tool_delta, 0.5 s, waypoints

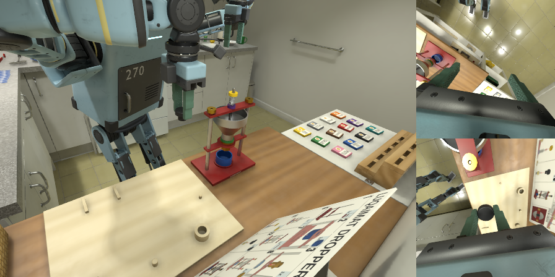R -47 232 460, 0 100 0, 59 0 -81, 34. L 106 139 889, 0 100 0, 49 0 87, 110. Base. Camera 488, 4 56 83, 100 -6 0

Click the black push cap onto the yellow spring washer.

R620496433500500500489 L500500500 B500500500
